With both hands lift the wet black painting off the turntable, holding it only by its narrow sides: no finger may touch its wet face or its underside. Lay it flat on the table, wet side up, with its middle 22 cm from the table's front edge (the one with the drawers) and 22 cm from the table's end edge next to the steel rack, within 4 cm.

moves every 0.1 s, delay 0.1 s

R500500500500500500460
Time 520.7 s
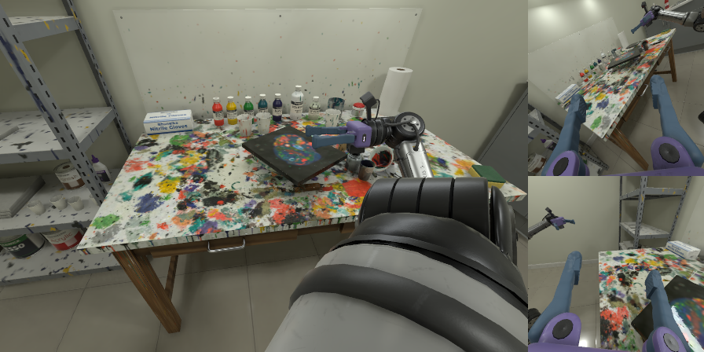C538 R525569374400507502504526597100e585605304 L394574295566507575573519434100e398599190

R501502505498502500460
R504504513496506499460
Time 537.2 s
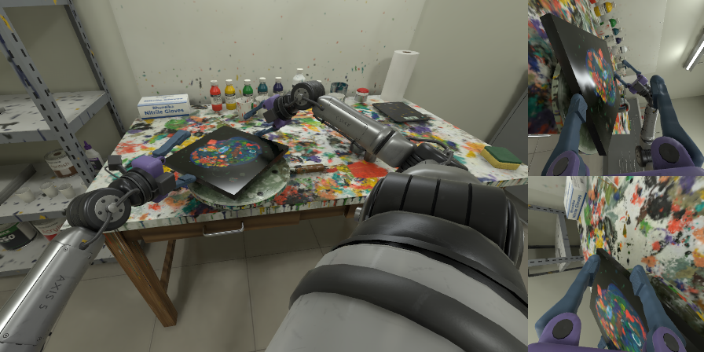C538 R484584421431559541548581465050e580567347 L451576364537512592505401511100e420587236

R468499508499498501500e477492517 L474498506502494499500
R470498507499498501500e469517512 L476498506502495499500
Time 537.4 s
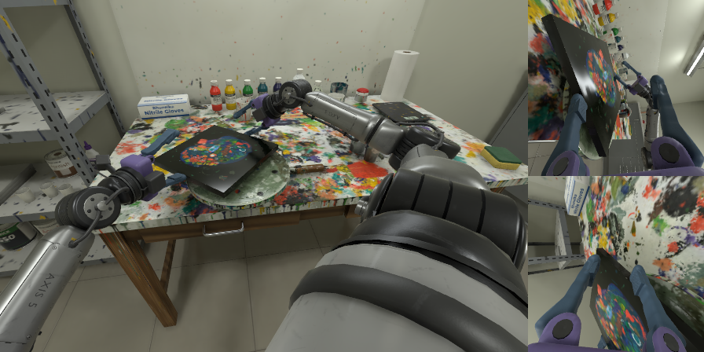C538 R477584423430559540549580466050e575565351 L445576365533512594504401511100e419587236

R468499507499497501500e464524510 L475499506501494499500
R460500508500496501500e456519512 L469498506501493499500
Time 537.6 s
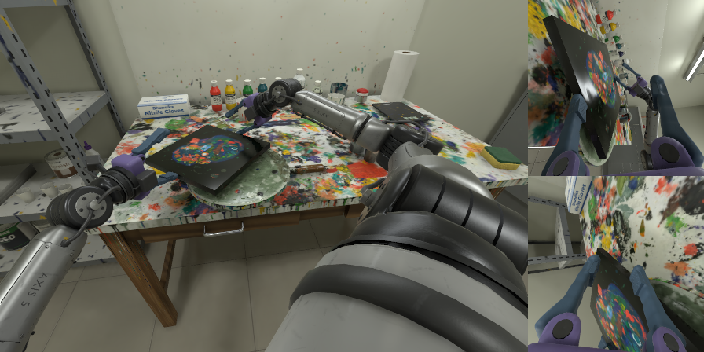C538 R470584425429559538549581467050e567570353 L439576367529512595504401511100e418586236

R452499510500495501500e448514513 L463497508501492499500
R448498511499495501500 L460499509501492499500
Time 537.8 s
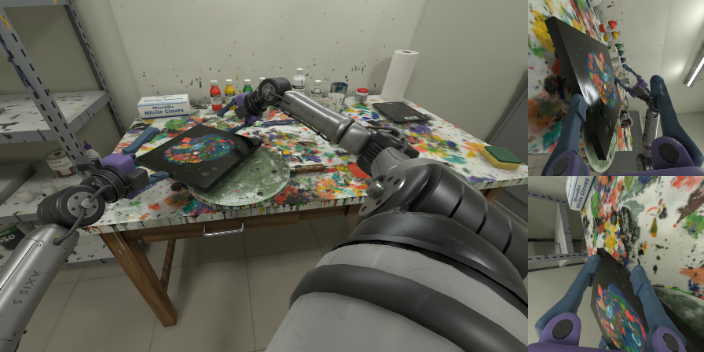C538 R461584427428559536550581469050e556573356 L431576368524512596503401511100e417584236

R447498511499496501500 L460499509502491499500
R447498510500496501500 L460498509502491499500
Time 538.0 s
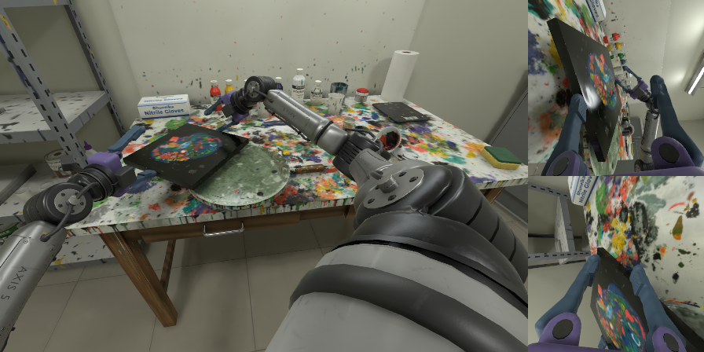C538 R450584430426559533551581470050e543574358 L422576369518512598502401512100e416582237

R448499509500495501500 L461498509501491500500
R451501508499495500500 L463500509502492499500
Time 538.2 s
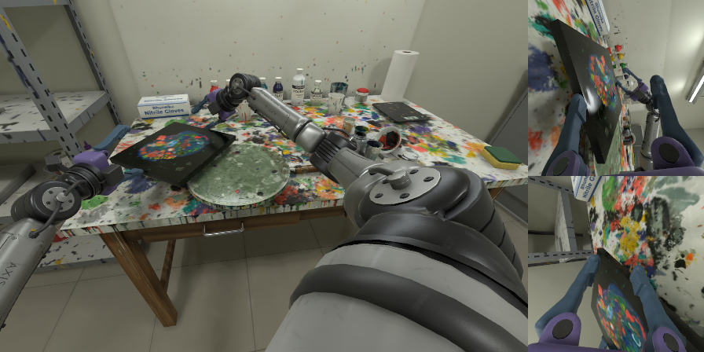C538 R439584433425559531552581472050e530573359 L413576371512512599502401512100e415579238

R455504507499496500500 L467503508502493499500
R464511504 L474510507502495499500
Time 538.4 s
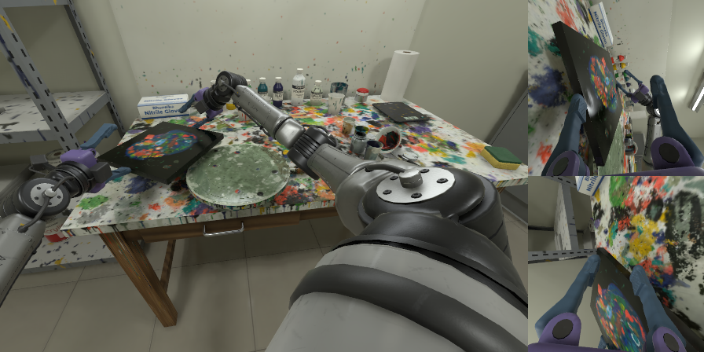C538 R429585435425559528554580474050e518568359 L405577373506512599501401512100e416577240

R475519502499499501500 L482517506502497500500
R486525500 L494524504
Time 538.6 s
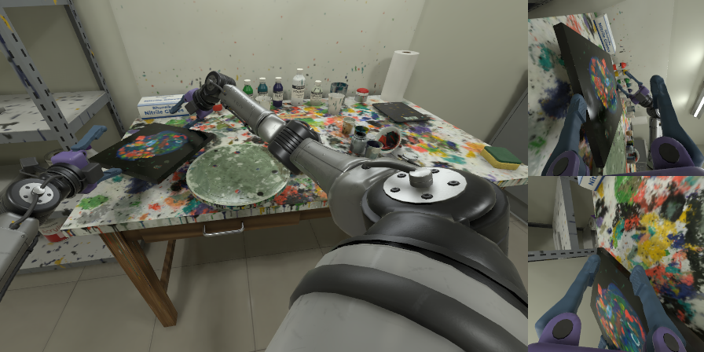C538 R422588436424559527554580475050e511567358 L399580374503512599501401512100e418576242

R494527498 L502527501
R503524495 L509522499
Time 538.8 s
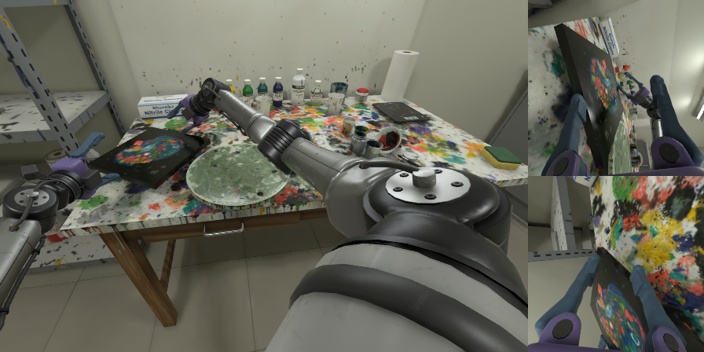C538 R420594437424559527554580475050e509568357 L397586374502512599501401512100e421577243

R510518492 L515516497
R514512491 L518509495
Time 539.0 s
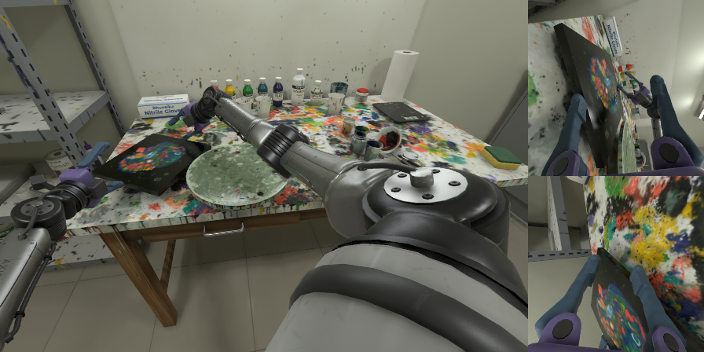C538 R422599436424559527554580475050e513572356 L399591374502512599501401512100e422580242

R512508491499499501500 L518506495
R508508494 L513505497
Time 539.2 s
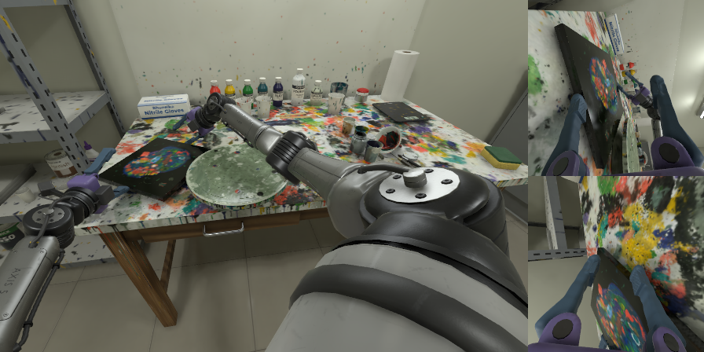C538 R426602435424559527554581475050e518575356 L403594372502512599501401512100e422584240

R503508496 L508506499
R500506497 L505505500
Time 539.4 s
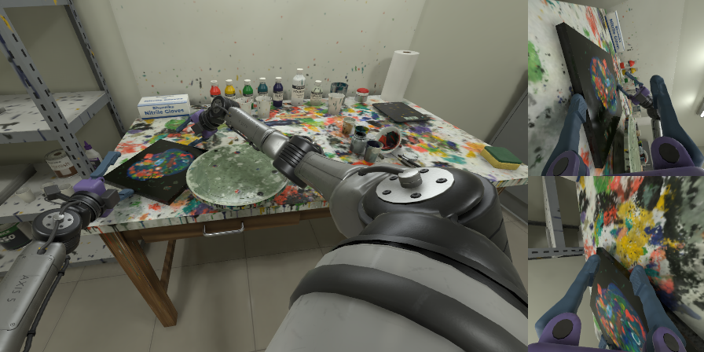C538 R427603434424559527554581476050e519576356 L404595372502511599501401511100e422585239

R498505497 L505506500
R498505498
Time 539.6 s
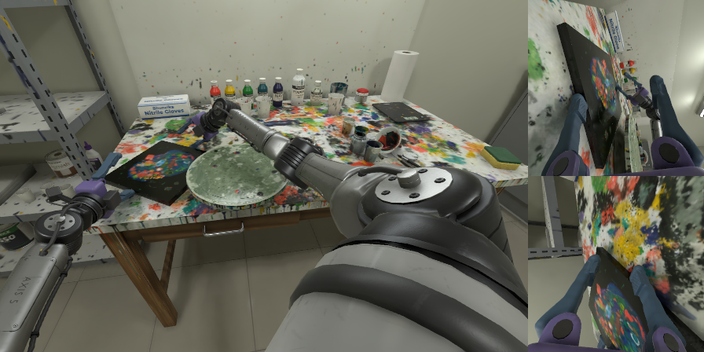C538 R427604434424558527553581476049e519577356 L404596372502511599501401511099e423585239

L504504501
hold
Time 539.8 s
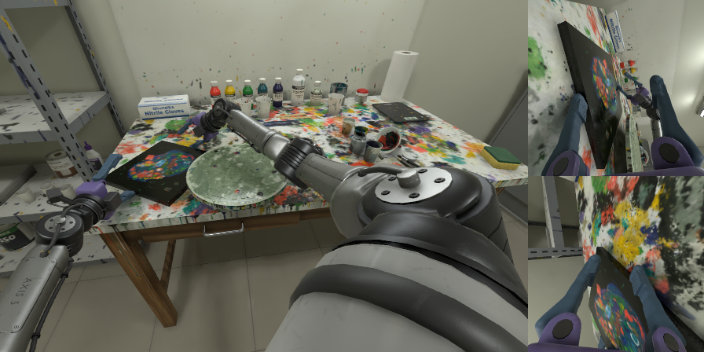C538 R427604434424558527553581476049e519577357 L404596372502511599501401511099e423586239

hold
R498504500 L503502499
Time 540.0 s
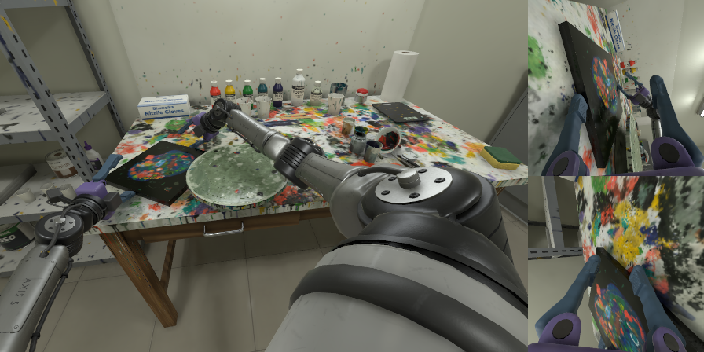C538 R427604434423558527553581476049e519577357 L404596372502511599502401511099e423586239

R500504502 L502502496
R501503505 L500501494
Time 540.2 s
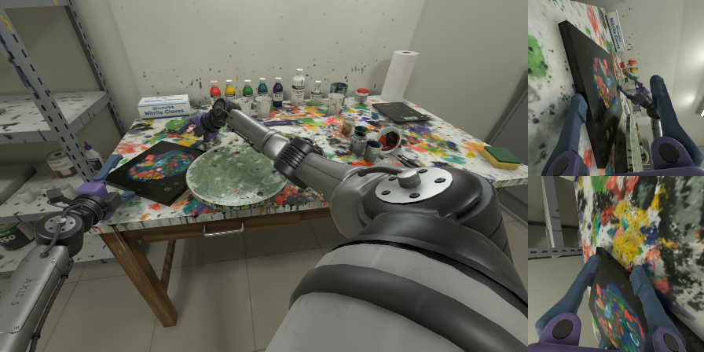C538 R427604434423559526553581475049e518576356 L404597371502511599501401511100e422587238

R503502508 L498500492
R503500510 L496500490
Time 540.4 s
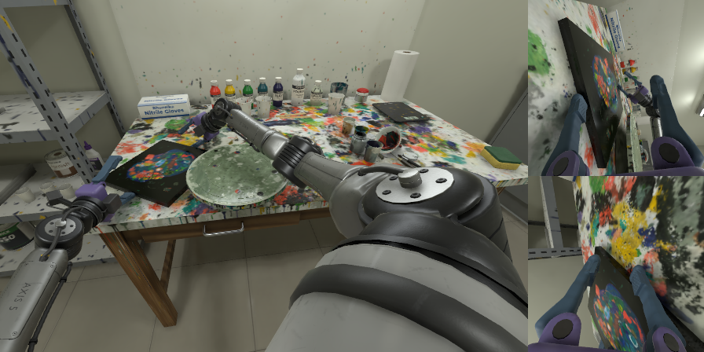C538 R428605436423559526554581475050e517575356 L404597370502511599501401511100e421588236

R504500509 L496500490
R504500509 L496500491
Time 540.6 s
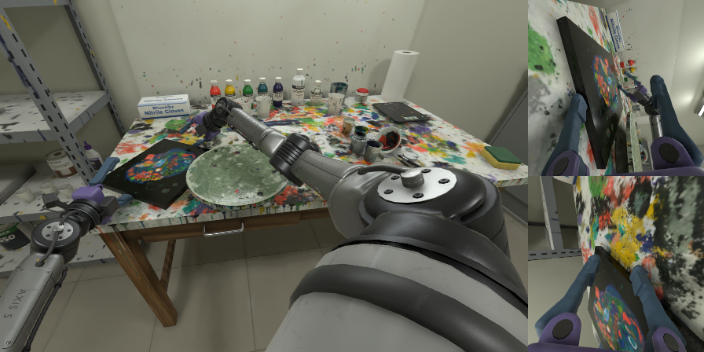C538 R429605438423559526553581475050e515573357 L403597367502510599501401510100e419590234

R503500509 L497500491
R502500508 L498500492
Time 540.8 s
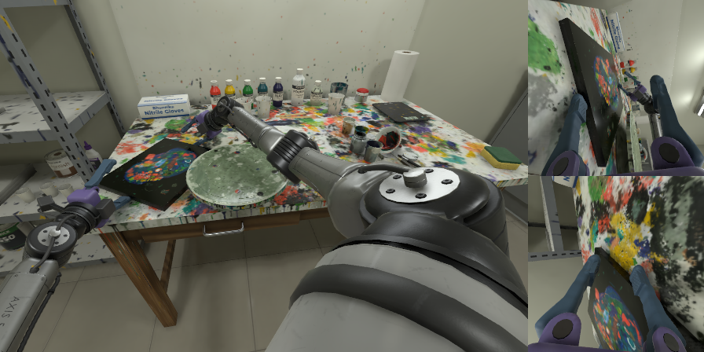C538 R429605440423559526553581475050e513571357 L403597365502510599501401510100e417591231

R502500506 L498500493
R502497504 L499498491
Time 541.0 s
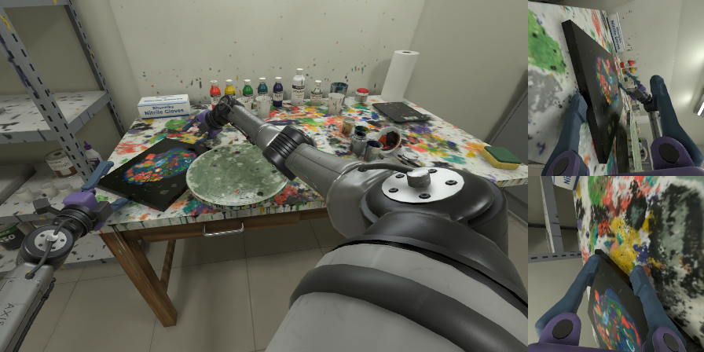C538 R430605441423559526553581475050e511569357 L402597364502510599501401510100e416592230

R502491503 L499495486
R502479503 L500491478
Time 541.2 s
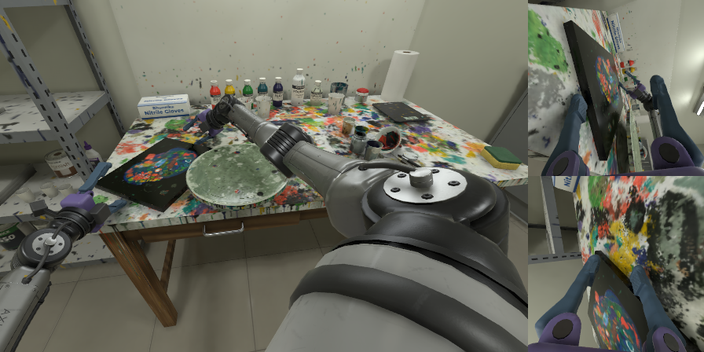C538 R430604442423559526553581475050e511568357 L402596361502510599501401510100e414593226

R501469502 L500487471
R501463498 L499480466
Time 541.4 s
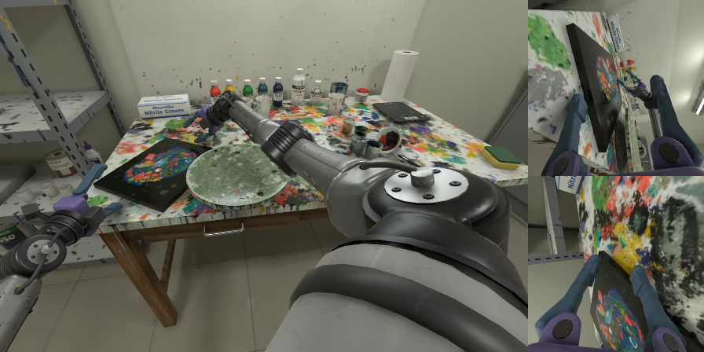C538 R431598443423559526553581475050e512566358 L402594356502510599501401510100e413598220

R503462491500500499500 L499475463
R507472479499499497500e526510503 L499472462
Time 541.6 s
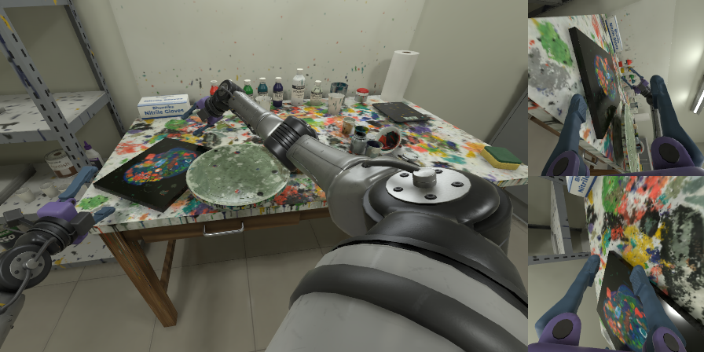C538 R431590442424559526554581475050e516565360 L402589348502510599501401510100e413602214

R511483467499498495500 L499472463
R515493458499498494500 L500477471
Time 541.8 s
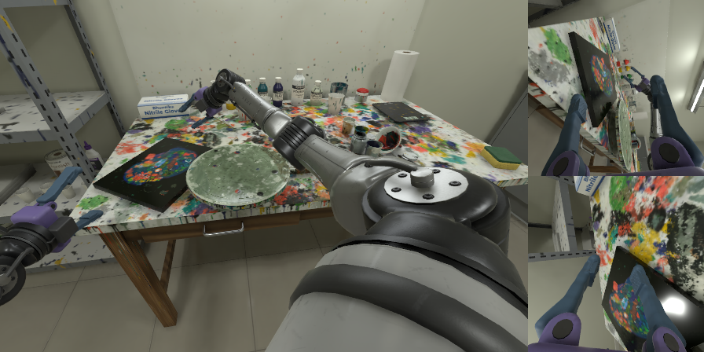C538 R433584436425561525556579475050e524569360 L401583339502510599501401510100e412605209

R518500451498498493500 L500483479
R519503448498497492500 L500491489
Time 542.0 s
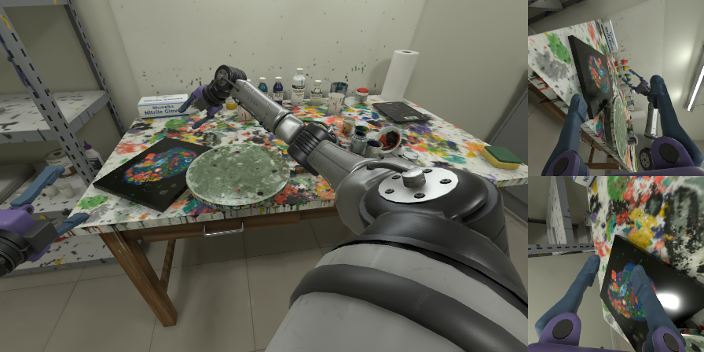C538 R437583426428565524560576475050e534572360 L401578333502510599501401510100e412606206

R518503447498496492500 L500498497
R518502448497496493500
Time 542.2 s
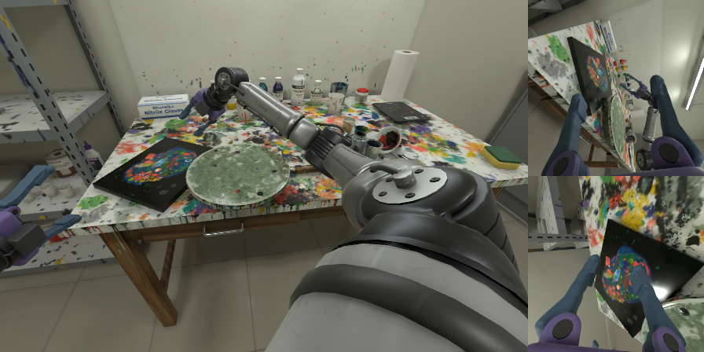C538 R441583414432570523565572476050e542572359 L401577331502510599501401510100e411606205

R519502449497497493500
R519502449498497492500
